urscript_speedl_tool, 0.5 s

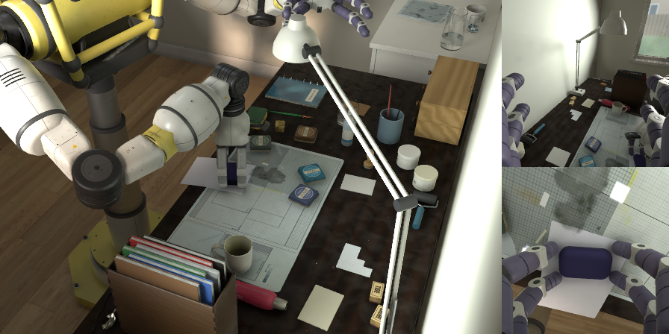R -73 1184 1400, -1 100 0, 0 0 -100, 88, tips 30 -56 234, 29 57 234, -29 56 234, -29 -56 234. L 210 743 1547, 0 7 -100, -100 -3 0, 202, tips 29 117 235, 29 -117 234, -29 -117 234, -29 117 234. Camera 1953, -1 64 77, 100 1 0

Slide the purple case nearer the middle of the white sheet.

speedl(in_tool([0.001, 0.000, -0.016, 0.01, 0.01, 0.03]), a=5) # right
rq_move(152) # right
set_thumb([0.000, 0.004, 0.000]) # right
set_index([0.000, -0.007, 0.000]) # right
set_middle([0.000, -0.007, 0.000]) # right
set_ring([0.000, 0.008, 0.000]) # right
speedl(in_tool([0.000, 0.000, 0.000, 0.00, 0.00, 0.00]), a=5) # left
rq_move(0) # left
set_thumb([0.000, 0.000, 0.000]) # left
set_index([0.000, 0.000, 0.000]) # left
set_middle([0.000, 0.000, 0.000]) # left
set_ring([0.000, 0.000, 0.000]) # left
